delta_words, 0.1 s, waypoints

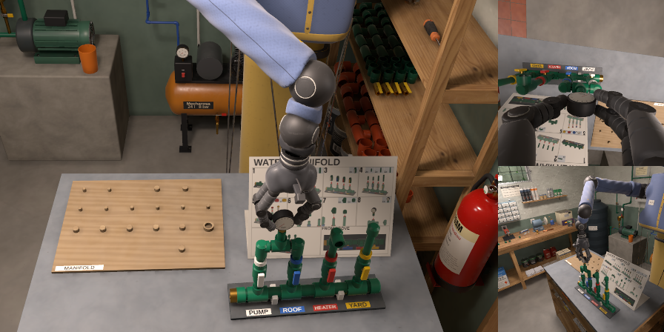R 126 940 846, -2 100 0, -99 -2 -12, 43, tips 0 -34 176, 15 31 178, -15 32 178. Base. Camera 2092, 3 68 73, 100 -5 0

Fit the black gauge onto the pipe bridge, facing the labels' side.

R down 16 cw 1 close 16t500511497i500492498m500490497 B500500500
